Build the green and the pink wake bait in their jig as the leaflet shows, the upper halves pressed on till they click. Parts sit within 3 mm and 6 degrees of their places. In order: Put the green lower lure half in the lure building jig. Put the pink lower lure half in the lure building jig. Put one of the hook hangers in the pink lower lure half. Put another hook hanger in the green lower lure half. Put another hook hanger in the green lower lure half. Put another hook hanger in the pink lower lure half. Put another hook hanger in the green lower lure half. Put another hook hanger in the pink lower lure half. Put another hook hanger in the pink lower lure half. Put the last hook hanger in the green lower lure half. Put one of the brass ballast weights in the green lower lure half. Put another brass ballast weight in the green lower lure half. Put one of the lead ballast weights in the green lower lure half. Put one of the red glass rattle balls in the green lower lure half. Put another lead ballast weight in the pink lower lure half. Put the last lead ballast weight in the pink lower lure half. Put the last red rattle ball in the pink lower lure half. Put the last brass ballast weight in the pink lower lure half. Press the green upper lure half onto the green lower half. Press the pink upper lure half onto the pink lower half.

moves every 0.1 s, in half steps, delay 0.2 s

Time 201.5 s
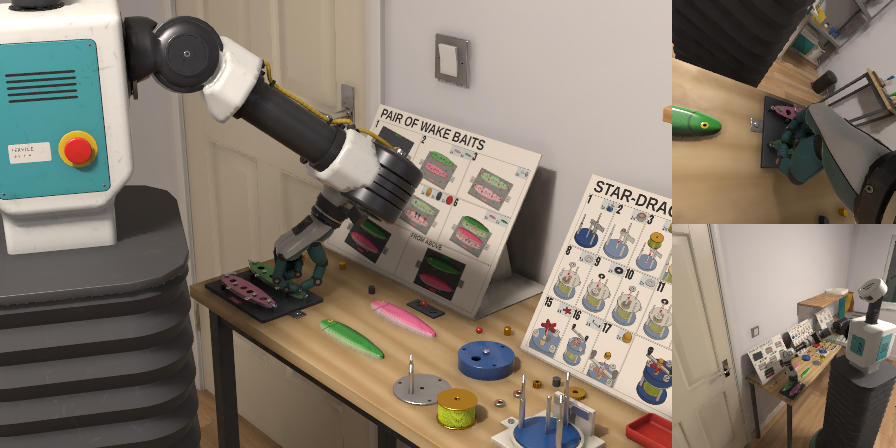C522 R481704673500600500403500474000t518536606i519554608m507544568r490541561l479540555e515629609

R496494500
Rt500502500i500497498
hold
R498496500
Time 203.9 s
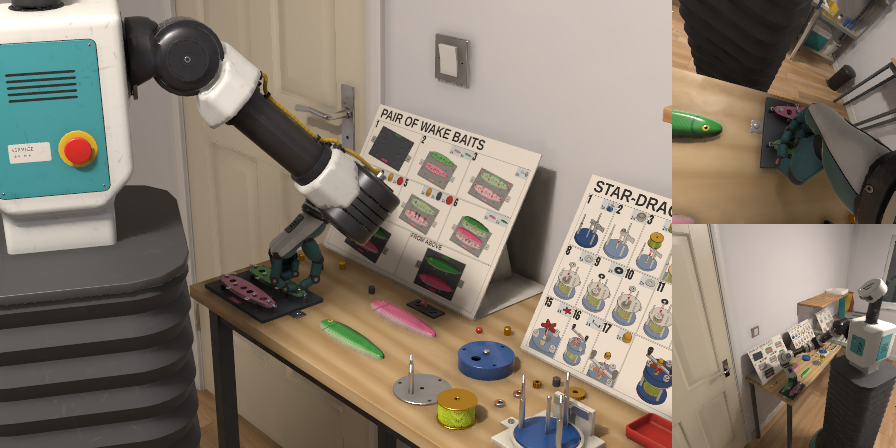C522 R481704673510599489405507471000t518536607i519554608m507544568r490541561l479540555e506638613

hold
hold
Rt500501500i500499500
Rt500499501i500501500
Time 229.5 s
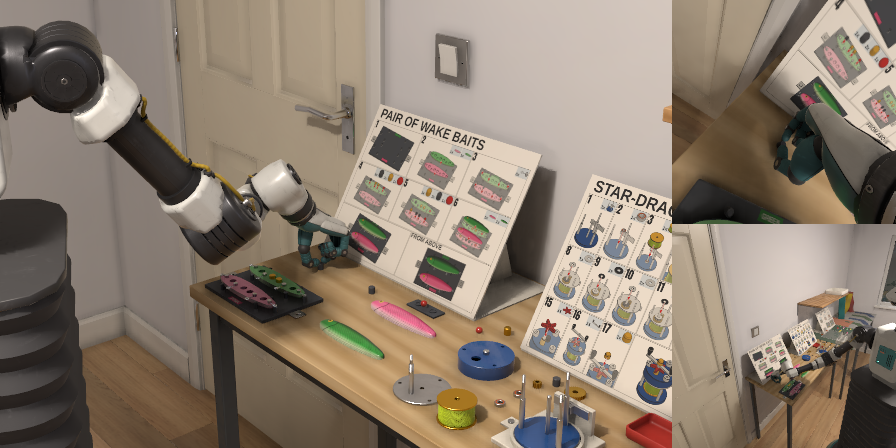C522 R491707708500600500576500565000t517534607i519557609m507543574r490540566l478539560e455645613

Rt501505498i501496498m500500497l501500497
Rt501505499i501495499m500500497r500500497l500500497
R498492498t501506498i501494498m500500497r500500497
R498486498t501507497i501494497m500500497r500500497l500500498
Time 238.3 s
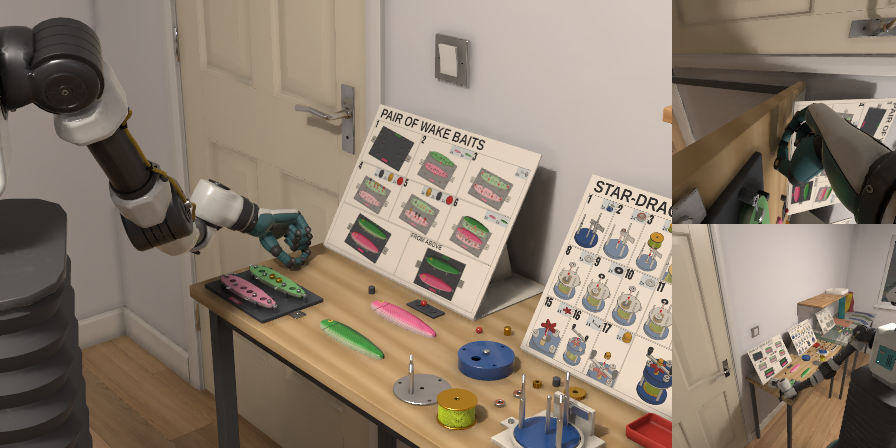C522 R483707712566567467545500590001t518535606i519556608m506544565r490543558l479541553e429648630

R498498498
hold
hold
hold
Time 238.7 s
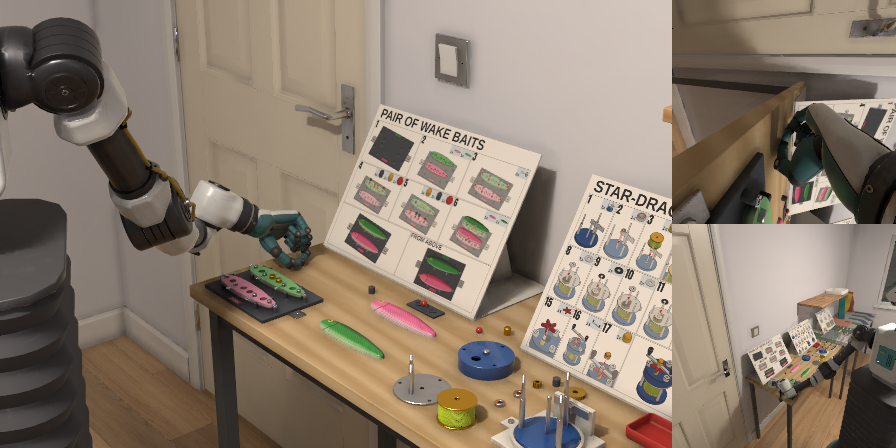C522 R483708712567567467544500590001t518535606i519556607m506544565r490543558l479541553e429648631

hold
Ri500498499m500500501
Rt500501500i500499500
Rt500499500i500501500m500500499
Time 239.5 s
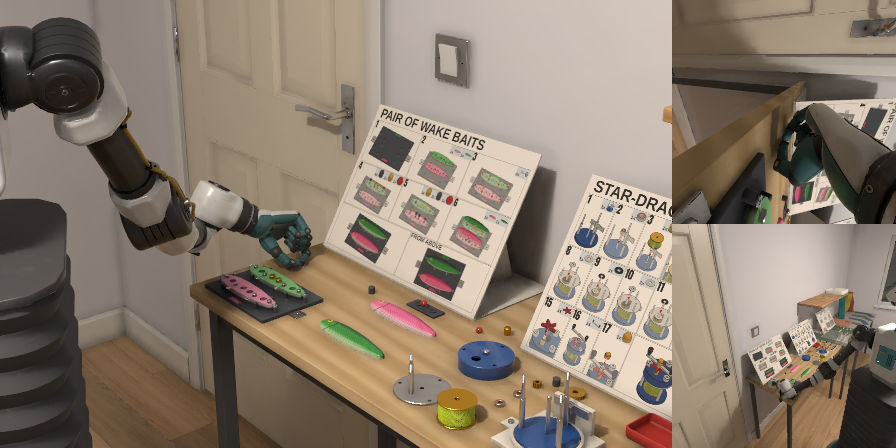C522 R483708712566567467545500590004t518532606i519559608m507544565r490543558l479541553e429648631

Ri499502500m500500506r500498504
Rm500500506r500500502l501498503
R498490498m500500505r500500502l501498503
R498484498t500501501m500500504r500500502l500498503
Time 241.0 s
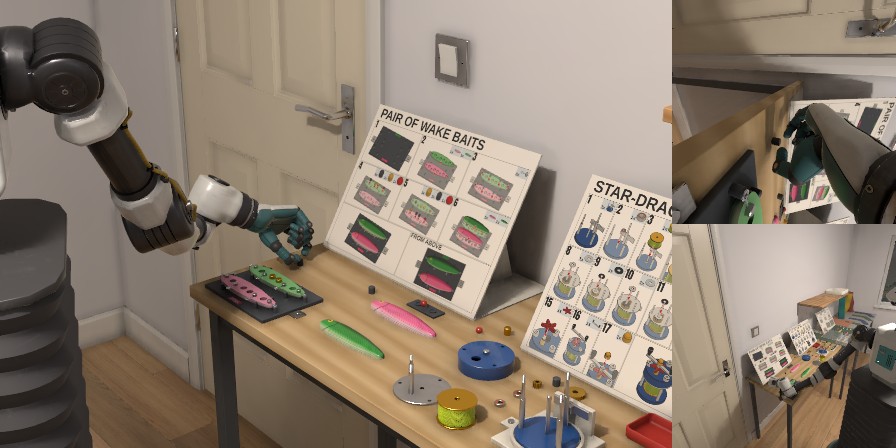C522 R483705711566567467544500590007t518531607i518563608m507544574r490540566l479539559e429649629

hold
R500494498502504506500
R500492498505506512500
R500490498509510517500
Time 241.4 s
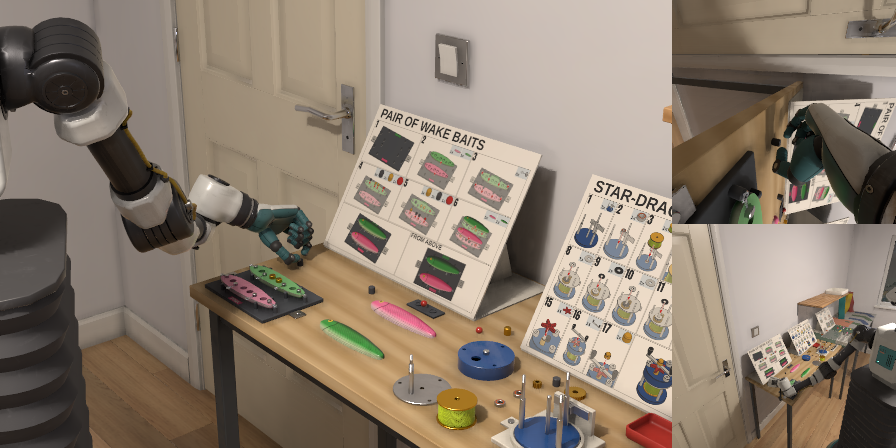C522 R482705712566567467545500589007t518531607i518563608m507544574r490540566l479539559e429649630

R500492498511510521500
R500490498513512521500
R502492498515512521500
R500494498515512521500
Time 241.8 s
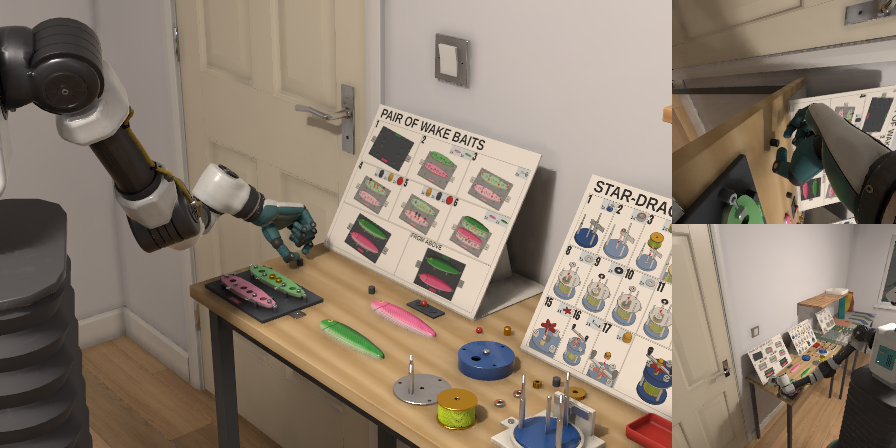C522 R482704712554578468551500586007t518531607i518563608m507544574r490540566l479539559e432648629

R500494498515512521500
R500492496515512521500
R500492496515512519500
R500494496515512519500
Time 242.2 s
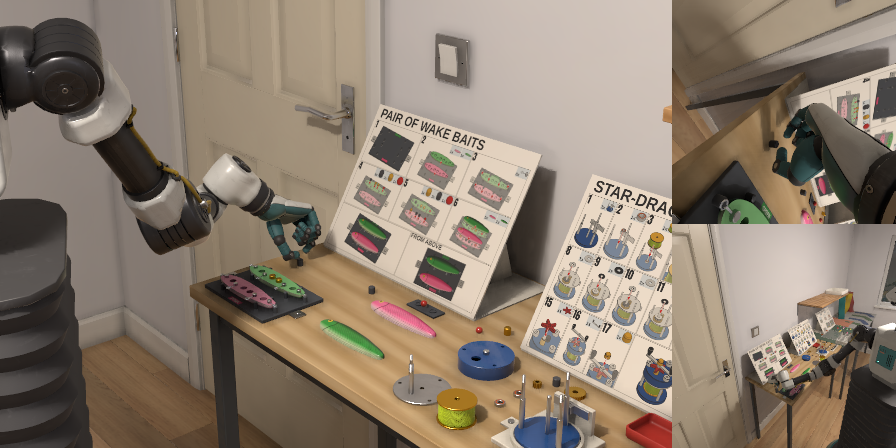C522 R482704712539588472558500581007t518531607i518563608m507544574r490540566l479539559e436648627

R500494498515512519500
R500496498515512519500
R500494498517512519500
R500494496517512519500
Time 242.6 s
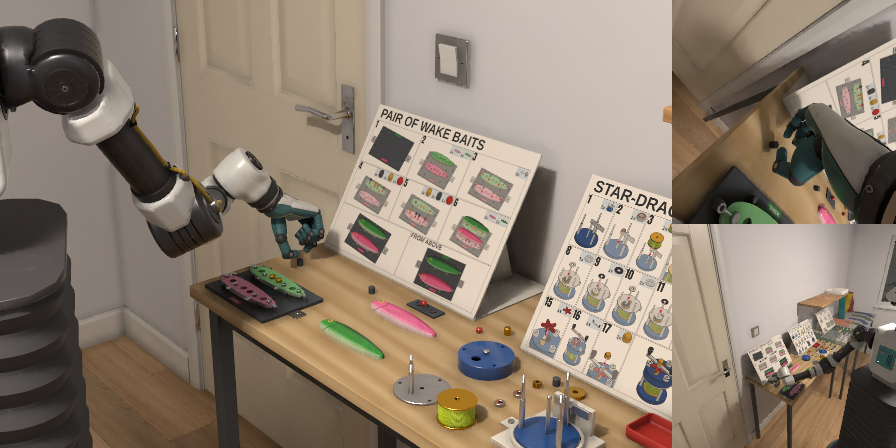C522 R482704712526594478564500577007t518531607i518563608m507544574r490540566l479539559e440648624

R500496496517512517500
R500496496519512517500
R498496496517512517500
R498494496515510515500
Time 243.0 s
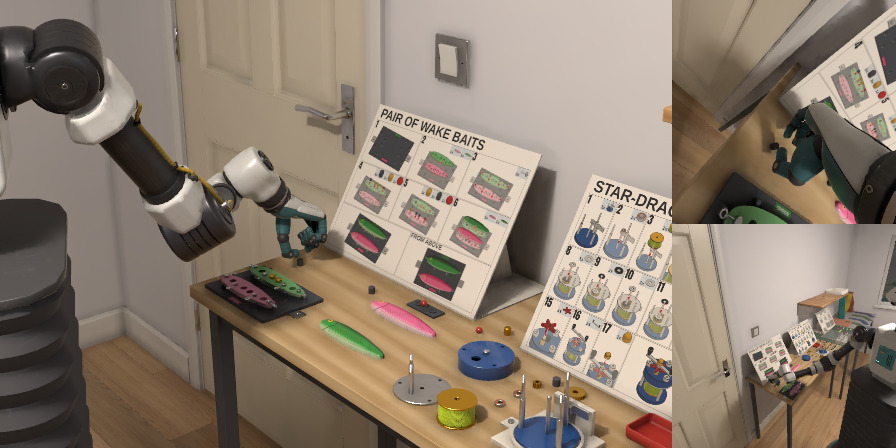C522 R482704712510599490572500570007t518531607i518563608m507544574r490540566l479539559e445648620

R498496498511506511500
hold
hold
hold
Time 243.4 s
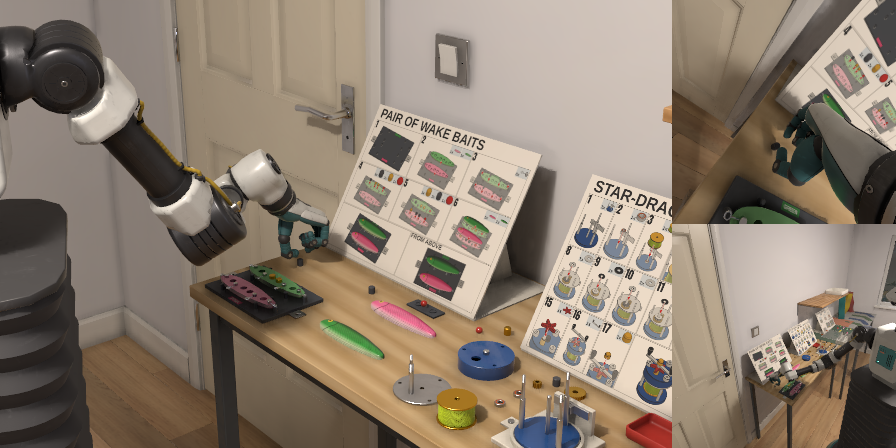C522 R481704712500600499576500565007t518531607i518563608m507544574r490540566l479539559e450647616

hold
R496498500
R492502500502500500500
R494510500
R496514498
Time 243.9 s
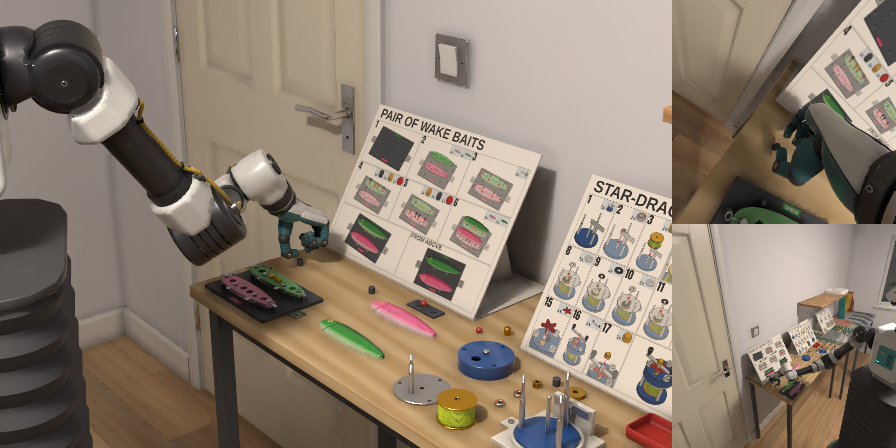C522 R481704712500600500576500565007t518531607i518563608m507544574r490540566l479539559e450647616

R498512500
R498506500
hold
hold
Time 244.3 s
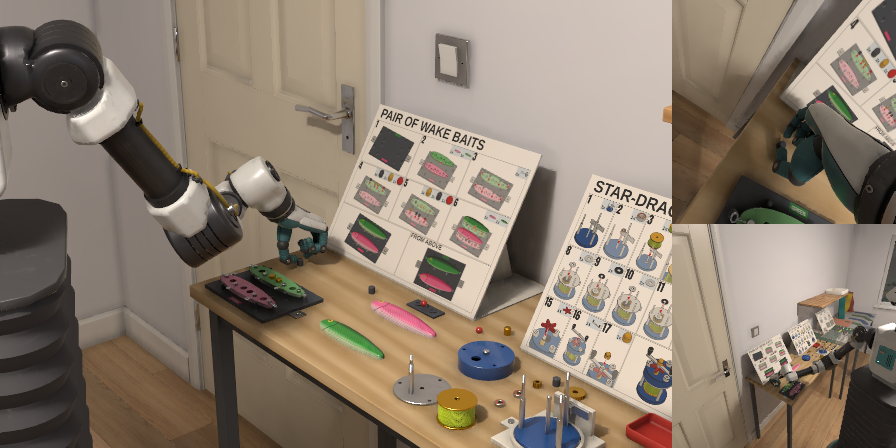C522 R481707712500600500576500565007t518531607i518563608m507544574r490540566l479539559e448648616

hold
Rt500505499i500495500
hold
Rt500504500i501495500
Ri501495500
Rt500498500i501495500
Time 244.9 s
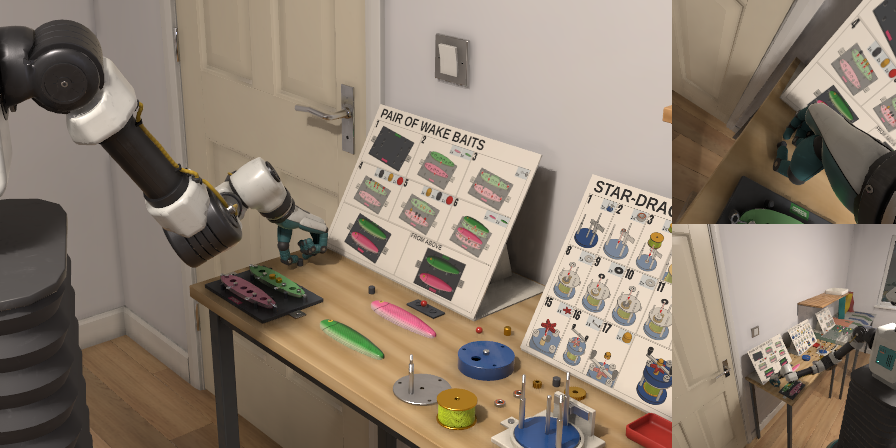C522 R481707712500600500576500565002t518534606i518560608m507544574r490540566l479539559e448648616

Rt500499499i500498499r500500499
Rt500502498i500498498m500500498r500500498l500500498
R498498498m500500497r500500497
Rt501505498i501496498m500500497r500500497l500500497
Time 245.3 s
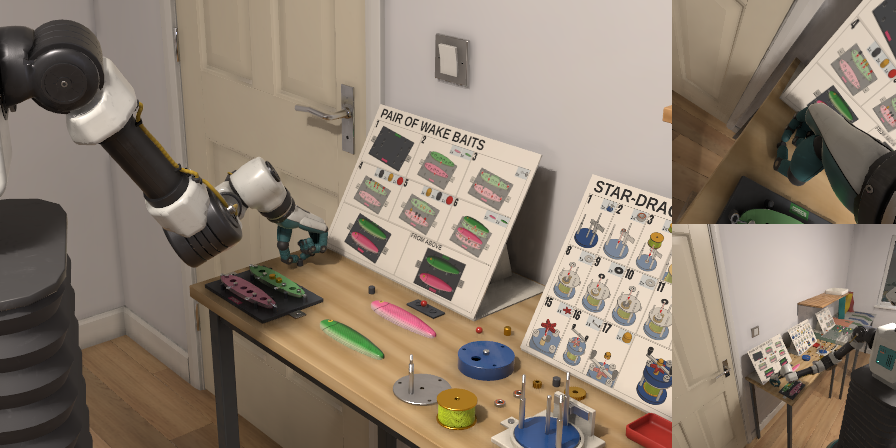C522 R481707712500600500576500565001t517533606i519556608m507544574r490540566l479539559e448648616

Rt501505498i501495498m500500497r500500497
Rt501506498m500500497r500500497l501501498
Rt501507497i501494497m500500497r500500497l501501498
Ri501493497m500500497r500500497l501501498
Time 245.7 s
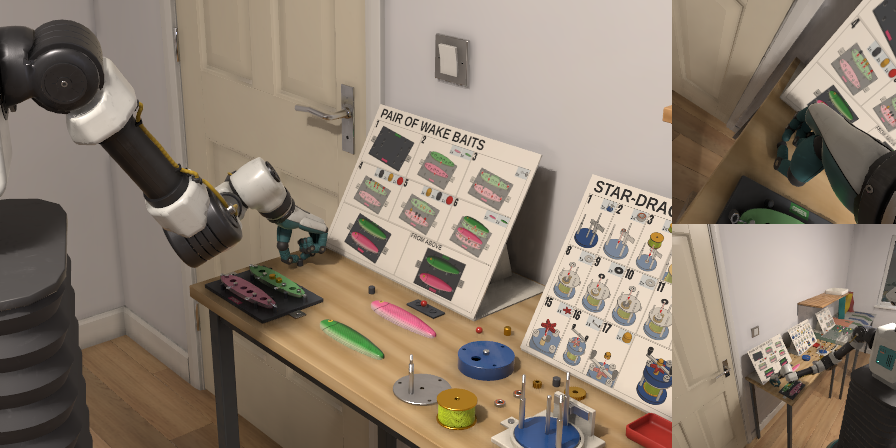C522 R481707712500600500576500565001t518534606i519557608m507544570r490540562l478539556e448648616

Rt501508496m500500497l500500498
Rm500500497r500501498l500500498
R498490498t501507497m500500497l500500498
R498478498t501505498i501496498m500501498r499501498l500501498
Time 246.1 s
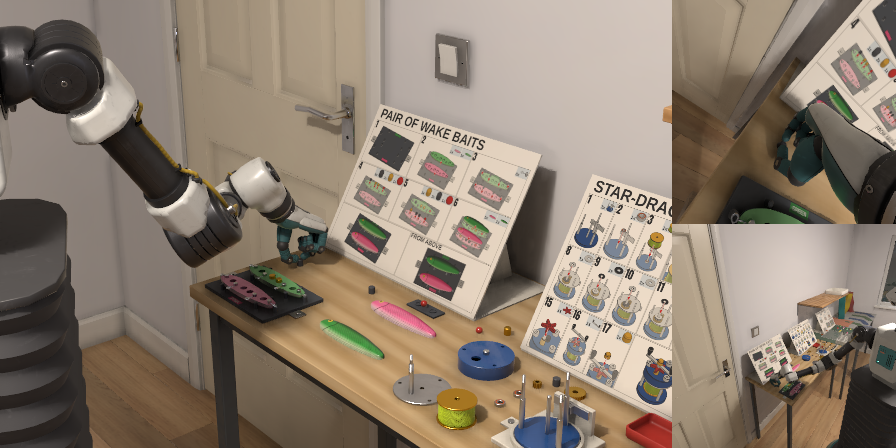C522 R481707712500600500576500565001t518534606i519557608m507544566r491540559l479540554e448648616

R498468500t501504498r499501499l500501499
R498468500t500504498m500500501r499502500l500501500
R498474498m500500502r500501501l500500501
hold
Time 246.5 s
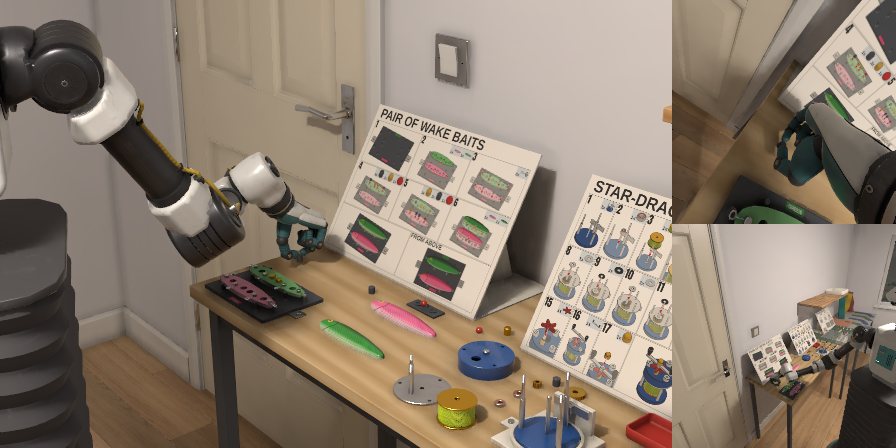C522 R481704712500600500576500565001t518534606i519556608m507545563r490541557l478541552e449648616

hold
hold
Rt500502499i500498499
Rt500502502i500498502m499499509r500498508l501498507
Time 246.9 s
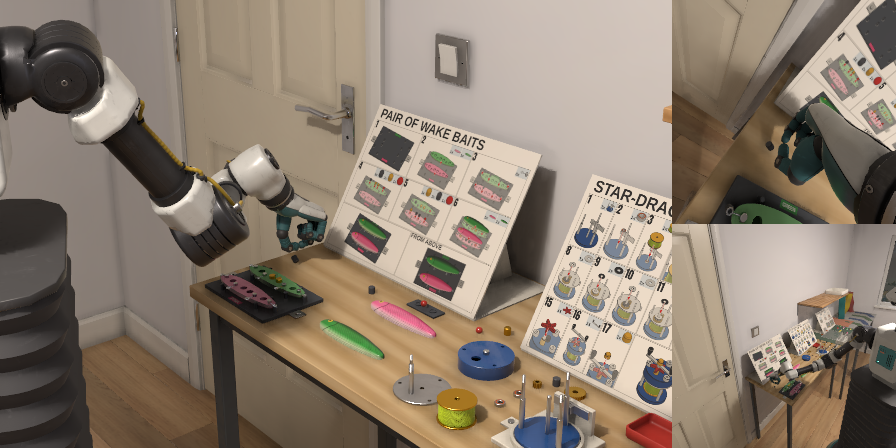C522 R481701712500600500576500565000t518538605i519553607m507545565r490542558l478541552e451647615

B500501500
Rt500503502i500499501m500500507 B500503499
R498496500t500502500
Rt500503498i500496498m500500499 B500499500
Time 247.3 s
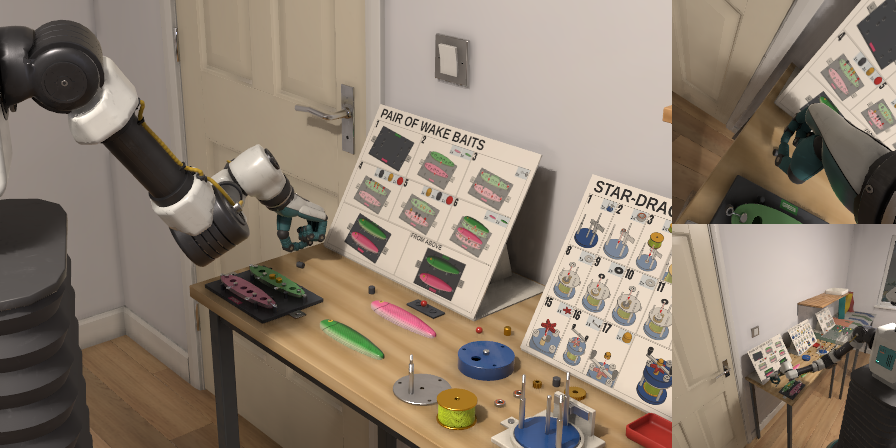C522 R481701712500600500576500565000t518539606i519552608m506543570r490540562l479539556e451647615

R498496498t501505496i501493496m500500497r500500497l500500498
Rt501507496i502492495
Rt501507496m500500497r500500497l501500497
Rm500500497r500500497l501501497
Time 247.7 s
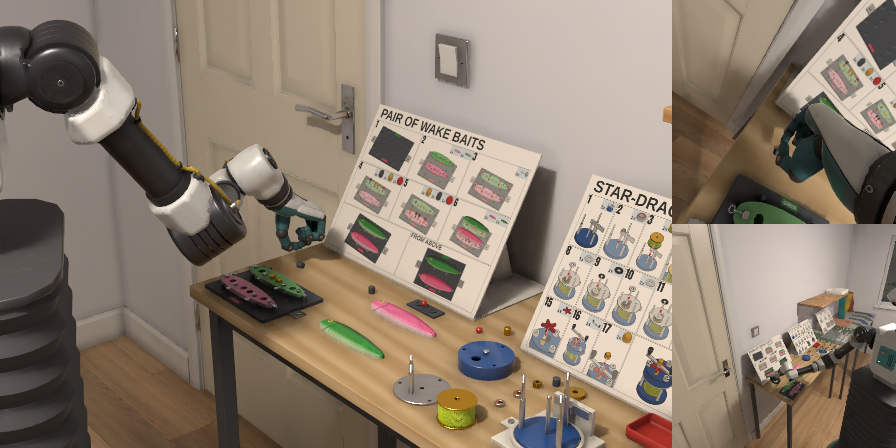C522 R480701712500600500576500565000t518540606i519551608m506544573r490540565l479539559e450647615

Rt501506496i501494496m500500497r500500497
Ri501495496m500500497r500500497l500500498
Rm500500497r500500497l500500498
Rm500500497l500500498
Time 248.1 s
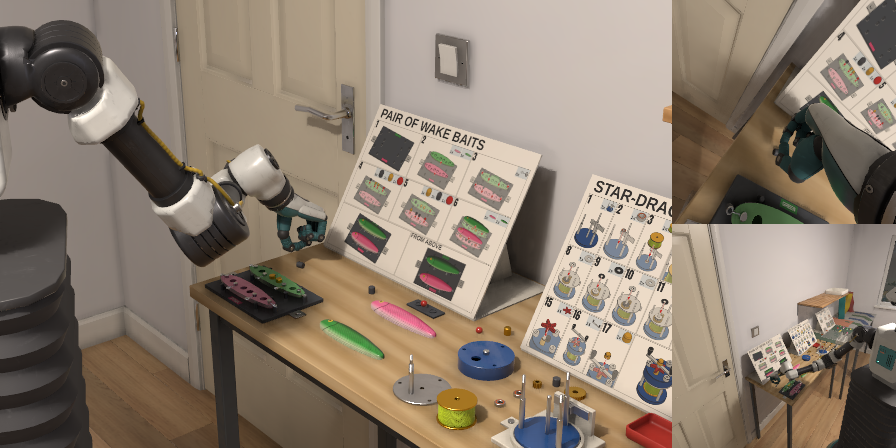C522 R480701712500600500576500565000t518540606i520550607m506544569r490540561l479540555e451647615

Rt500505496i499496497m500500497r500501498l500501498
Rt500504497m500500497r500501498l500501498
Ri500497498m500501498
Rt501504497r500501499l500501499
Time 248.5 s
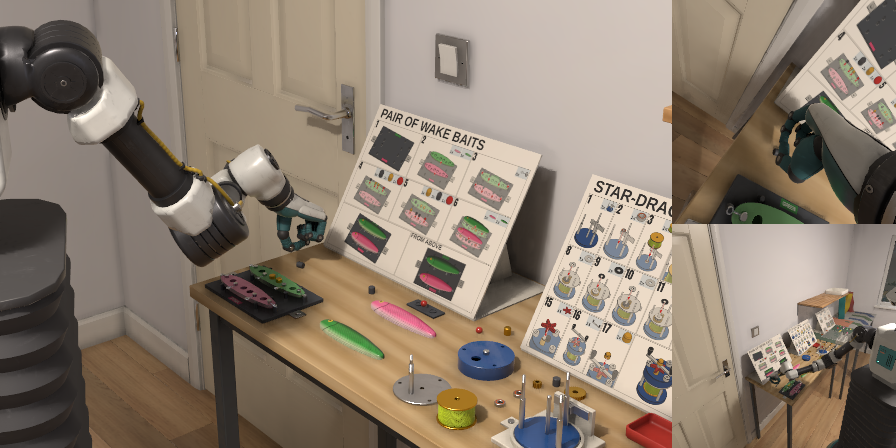C522 R480701712500600500576500565000t518540605i521550606m506544565r490540558l479540553e451647615

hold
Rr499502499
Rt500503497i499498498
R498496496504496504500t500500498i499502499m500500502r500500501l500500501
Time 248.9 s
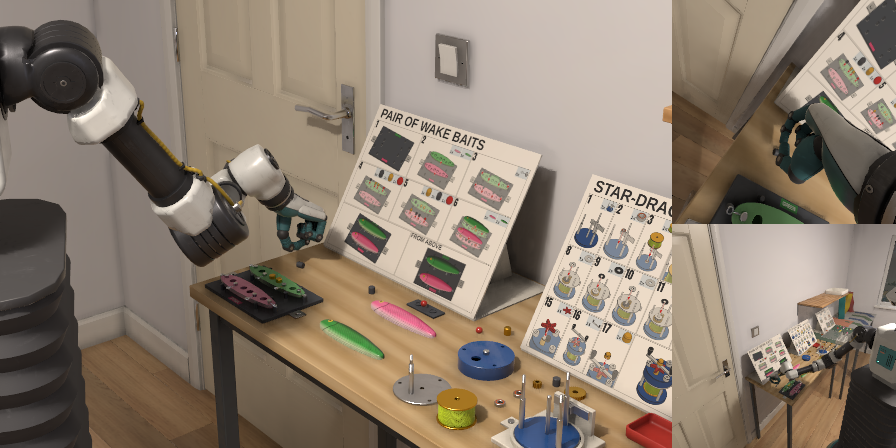C522 R480701712500600500576500565000t517540605i522550606m506545563r490541556l478541551e451647615

R499496492509494509500t499492501i498509502m500499507r500498506l500499503
R501498490513490513500t500487503i498515503m500499507l501498507
R501502488515488515500t500489502i498513502m500500506
R501504490517488515500t500495501m500500505r500500502
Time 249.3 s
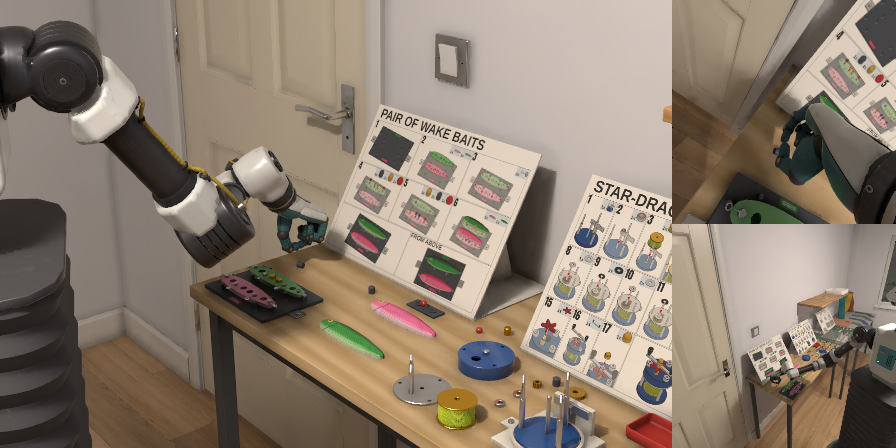C522 R480701711497600503574500567000t517538604i521553606m506544566r490541558l478541552e453647612

R498506494517488517500i499502500m500500504r500500502l500500502
R500506496517488517500t500501500i499499500r500500502
R502508496515488517500r500500502
R500510496515488519500t500501500r500500502
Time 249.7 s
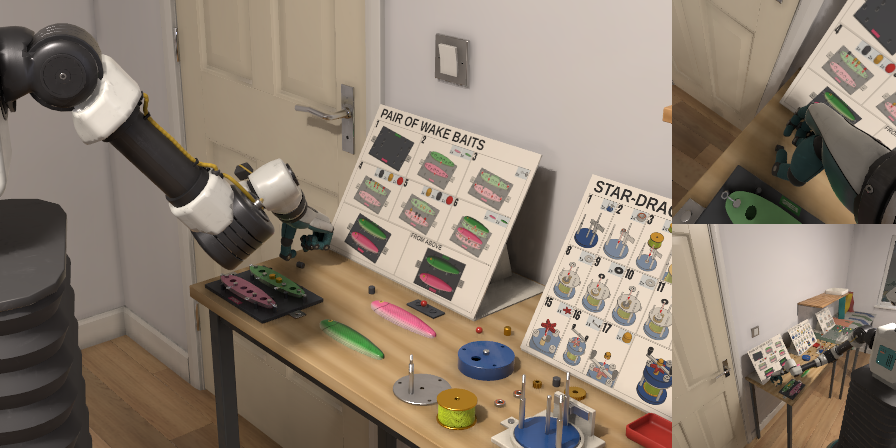C522 R480703710483597515567500574012t517528606i518566608m506544574r490540563l479539559e460644605

R500508498515488517500t500501500i500499500r500500502
R500504498511490515500
R502502498507492510500
R500500498506496506500t501501500i500499500
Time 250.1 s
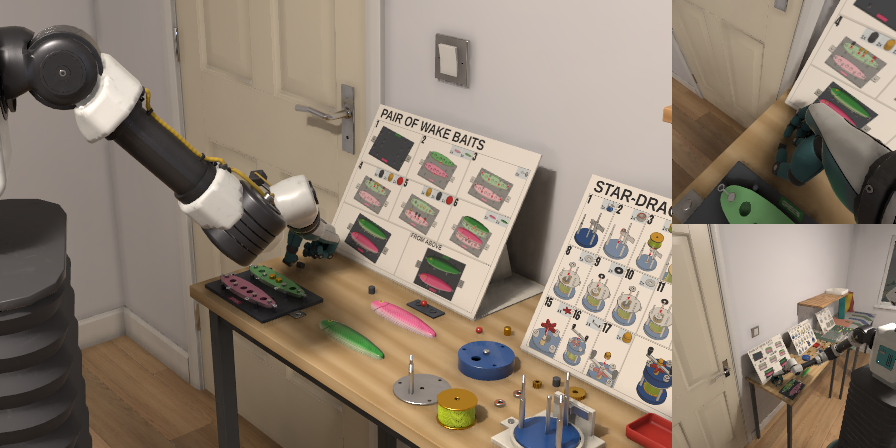C522 R480705710471593522561500579010t517529606i518565608m506544574r490540566l478540559e465641602

hold
Rt500501500
hold
hold
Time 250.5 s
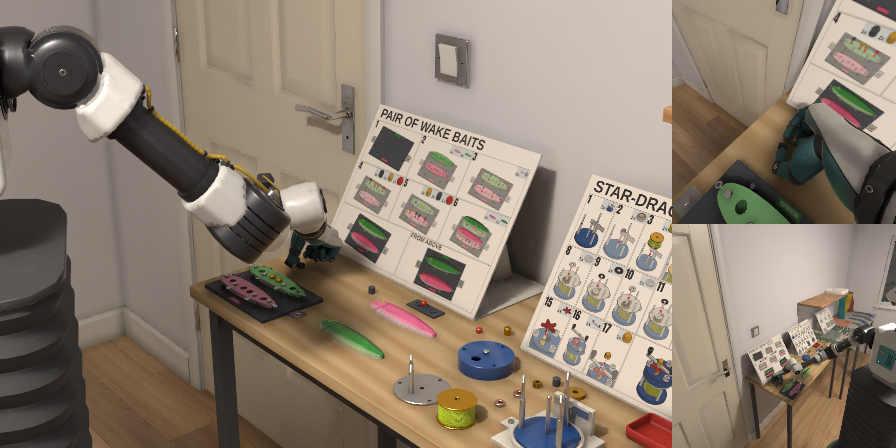C522 R480706710465590525559500581009t518530606i518564608m506544574r490540566l478540559e467640601

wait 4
R496502500
R496508502
R498512500
R498510498
R498506500
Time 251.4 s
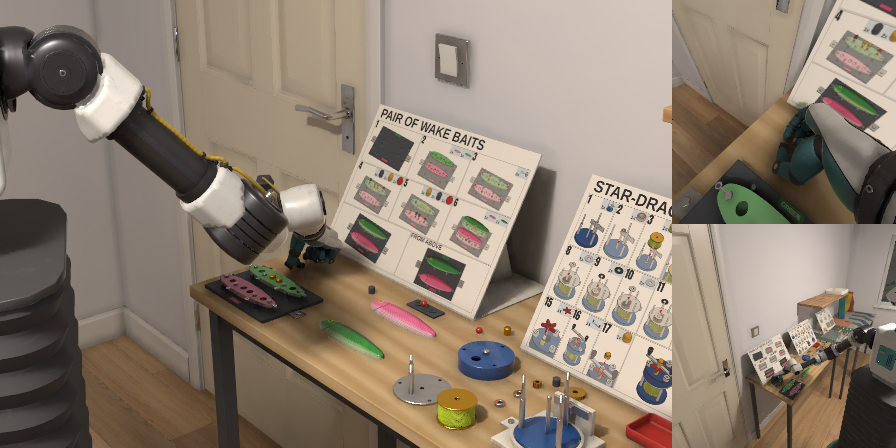C522 R480707710466590525559500581008t517530606i518563608m506544574r490540566l478540559e466641602

R498504500
hold
hold
hold
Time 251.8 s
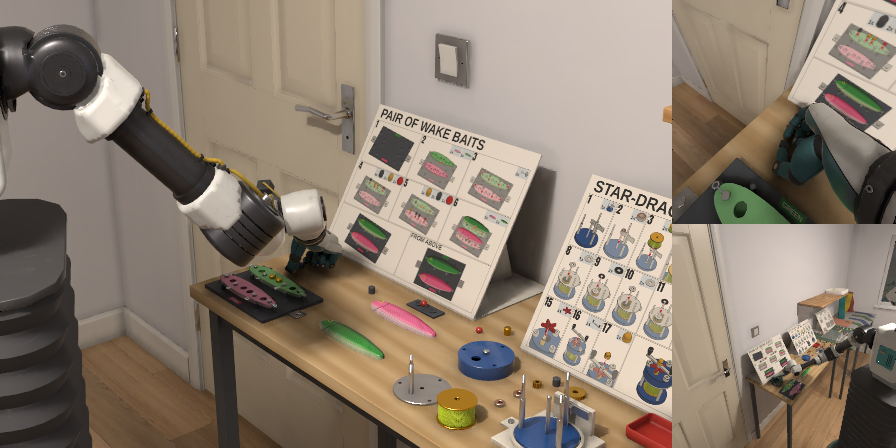C522 R480709710466590525559500581008t517530606i518563608m506544574r490540566l478540559e464642603

Rt500504500i500495500
hold
Rt500504500i500495500
Ri501495500
Rt500502500i501494500
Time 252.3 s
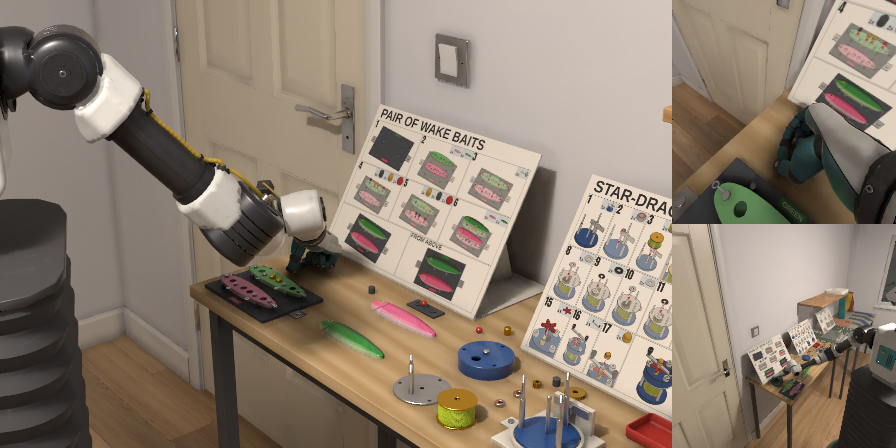C522 R480709710466590525559500581003t517534606i518559608m506544574r490540566l478540559e464642603

Rt500499499i500498498
Rt501502498i501497497m500500498r500500498l500500499
Rt501506496i501495496m500500497r500500497l501500497
Rm500500497
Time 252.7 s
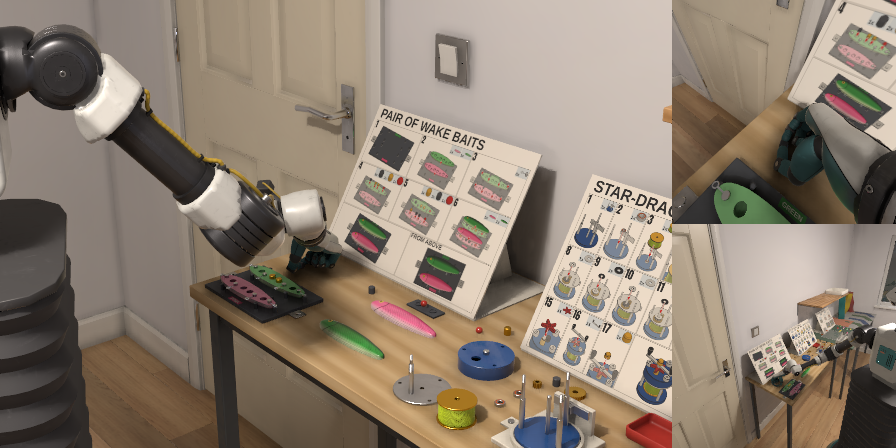C522 R480709710466590525559500581002t517533607i518556608m506544574r490540566l478540559e464642603

Rt501507497i501494497m500500497r500500497
R498492500m500500497r500500497l500500498
R498488500i501493497m500500497l500500498
R496486500494498494500t500505498i500494498m500500497r500500497l500501498
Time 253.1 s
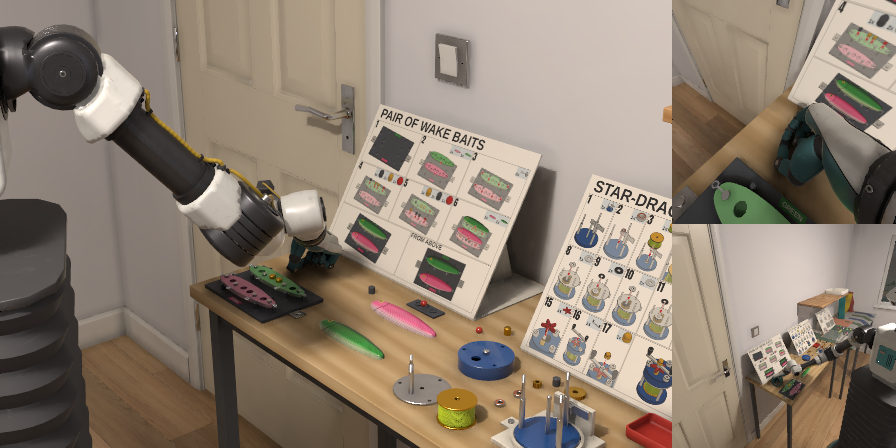C522 R480709710466590525559500581000t518535606i519556607m507544570r490540562l479540556e464642603

R496488500489498483500t500503499i500497499m500500497l500501498
R494488502484500475500m500500497r500501497l500501498
R492490501480502471500l500501498
R492490503476500468500i501496498m500501498r500501499
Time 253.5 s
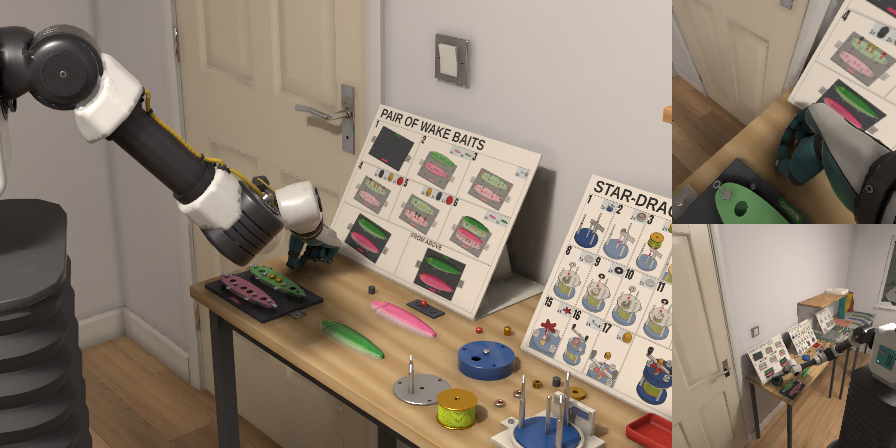C522 R480708710472594520558500582000t518535606i519556608m507544566r490540559l479541553e464642603

R494492504476500468500t501504498r500501499
R496494502478500469500
R496496500478500469500t501505497i501495497m500500499r500501499l500500499
R496496502476500466500t500506497i501494497
